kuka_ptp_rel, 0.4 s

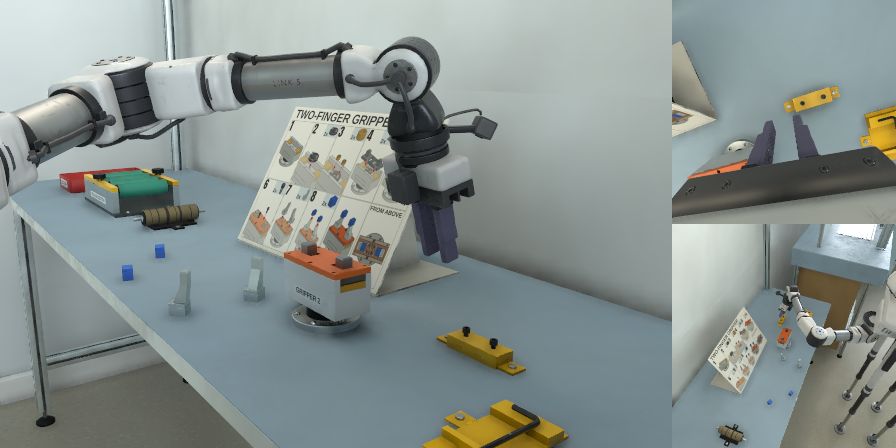R joints -46 101 84 100 -90 -84 -50, 803 -43 925, 26 -2 -97, -8 -100 0, 26. Torso joints 554. Base. Camera 263 -594 1141, 55 80 -24, 82 -57 0

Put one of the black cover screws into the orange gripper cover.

PTP_REL {A1 9.77, A2 -2.78, A3 4.44, A4 -12.85, A5 -5.20, A6 -5.05, A7 -21.02}
SET_torso({t1 0.9})
